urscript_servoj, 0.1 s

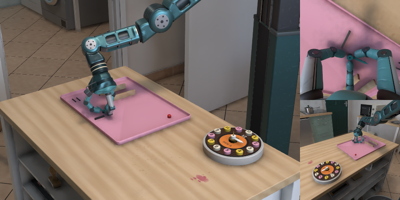R joints -7 49 31 38 -92 72, 579 129 4, 0 0 -100, 38 -92 0, 27, tips 0 -22 137, 18 11 137, -19 11 137. Torso joints 680. Base. Camera 684 1746 860, -15 -88 -45, -98 18 -2
servoj([-0.1210, 0.8471, 0.5491, 0.6663, -1.6095, 1.2502])
rq_move(209)
set_thumb([0.000, -0.022, 0.137])
set_index([0.018, 0.011, 0.137])
set_middle([-0.019, 0.011, 0.137])
set_torso([0.680])
set_base([0.000, 0.000, 0.0000])

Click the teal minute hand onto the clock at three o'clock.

rq_move(225)
set_thumb([0.000, -0.016, 0.137])
set_index([0.014, 0.008, 0.137])
set_middle([-0.015, 0.009, 0.137])
set_base([0.000, 0.000, 0.0002])
